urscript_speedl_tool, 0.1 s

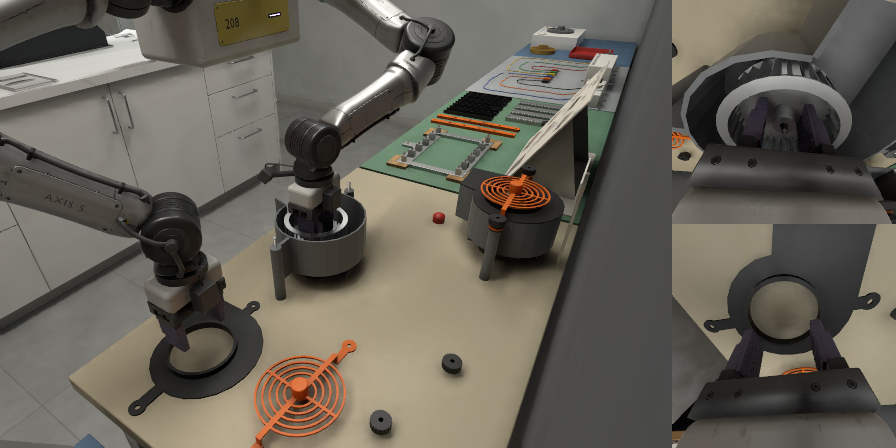R -215 473 458, -1 100 0, 54 1 84, 60. L -42 450 681, 0 100 0, 55 0 84, 39. Base. Camera 535, -1 54 84, 100 1 0

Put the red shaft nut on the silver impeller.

speedl(in_tool([0.000, 0.000, 0.000, 0.00, 0.00, 0.00]), a=5) # right
rq_move(93) # right
speedl(in_tool([-0.002, -0.001, -0.077, 0.00, 0.00, 0.00]), a=5) # left
rq_move(150) # left
set_base([0.000, 0.000, 0.00])
